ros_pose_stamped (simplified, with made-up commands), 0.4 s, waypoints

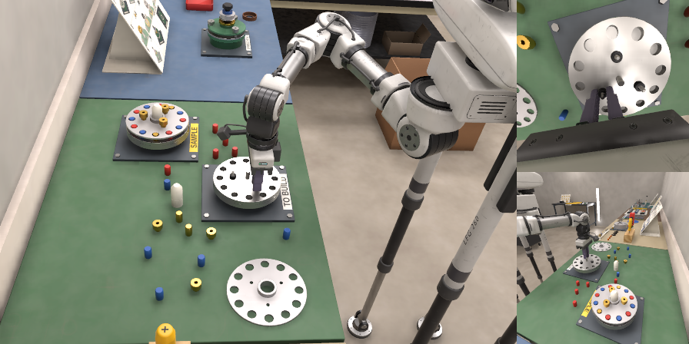R 615 8 923, 0 0 -100, 2 -100 0, 14. Base. Camera 743 895 1729, -11 -75 -65, -99 7 8
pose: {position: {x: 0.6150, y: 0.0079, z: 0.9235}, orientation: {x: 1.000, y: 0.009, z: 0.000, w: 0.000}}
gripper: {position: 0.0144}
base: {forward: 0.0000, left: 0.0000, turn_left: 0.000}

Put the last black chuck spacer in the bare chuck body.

pose: {position: {x: 0.6150, y: 0.0078, z: 0.9231}, orientation: {x: 1.000, y: 0.009, z: 0.001, w: 0.000}}
gripper: {position: 0.0274}
base: {forward: -0.0002, left: -0.0001, turn_left: 0.000}
